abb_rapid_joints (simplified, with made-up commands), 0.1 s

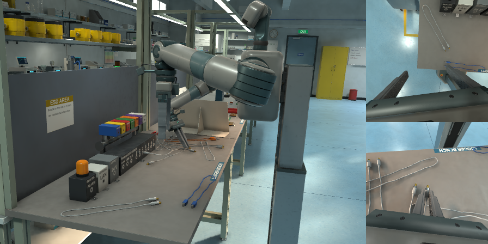R joints 71 52 -104 83 108 -84 -135, 460 -371 848, -54 18 -82, 32 95 0, 13. L joints 96 97 -81 133 -80 102 -132, 334 499 1148, 0 0 -100, 20 -98 0, 128. Torso joints 816. Base. Camera 20 1524 1405, 23 -95 -21, -97 -24 4
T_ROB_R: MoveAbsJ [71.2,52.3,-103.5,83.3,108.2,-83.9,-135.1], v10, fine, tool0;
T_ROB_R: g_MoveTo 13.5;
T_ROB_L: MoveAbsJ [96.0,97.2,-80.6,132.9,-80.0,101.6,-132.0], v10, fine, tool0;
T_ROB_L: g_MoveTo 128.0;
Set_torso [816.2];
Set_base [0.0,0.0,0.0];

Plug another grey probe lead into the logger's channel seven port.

T_ROB_R: MoveAbsJ [75.3,53.4,-104.4,85.1,110.2,-86.6,-134.1], v200, fine, tool0;
T_ROB_R: g_MoveTo 0.0;
T_ROB_L: MoveAbsJ [96.1,97.1,-80.4,132.8,-79.8,101.9,-132.0], v10, fine, tool0;
Set_torso [814.3];
Set_base [0.1,0.0,0.0];
